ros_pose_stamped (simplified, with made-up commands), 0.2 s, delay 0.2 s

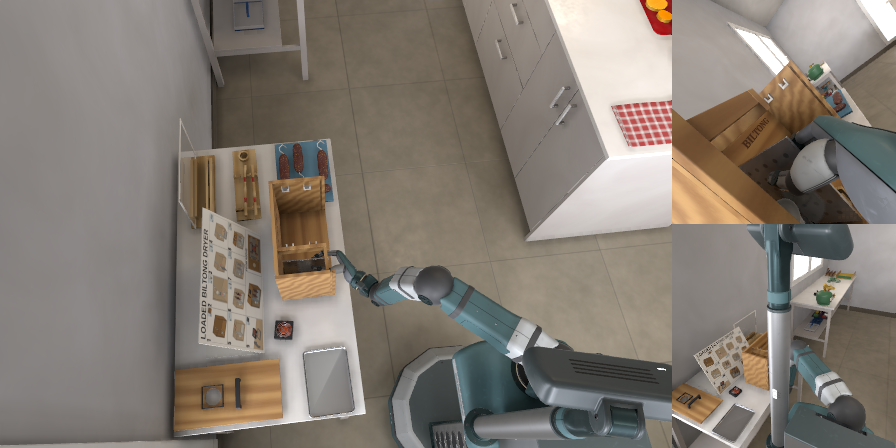R 472 559 909, 4 100 -7, 100 -4 -1, 10, tips 15 35 125, 21 60 125, 4 59 125. Base. Camera -48 552 2426, 40 -4 -92, -8 -100 1
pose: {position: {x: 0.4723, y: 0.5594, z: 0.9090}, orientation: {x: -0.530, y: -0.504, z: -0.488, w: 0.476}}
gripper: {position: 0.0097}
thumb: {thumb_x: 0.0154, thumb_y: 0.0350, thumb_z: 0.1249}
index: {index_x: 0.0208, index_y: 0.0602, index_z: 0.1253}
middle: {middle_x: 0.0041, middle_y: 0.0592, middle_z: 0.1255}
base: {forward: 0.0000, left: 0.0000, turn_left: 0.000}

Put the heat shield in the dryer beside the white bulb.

pose: {position: {x: 0.4727, y: 0.5590, z: 0.9092}, orientation: {x: -0.529, y: -0.504, z: -0.489, w: 0.476}}
gripper: {position: 0.0000}
thumb: {thumb_x: 0.0155, thumb_y: 0.0427, thumb_z: 0.1249}
index: {index_x: 0.0208, index_y: 0.0533, index_z: 0.1253}
middle: {middle_x: 0.0041, middle_y: 0.0538, middle_z: 0.1250}
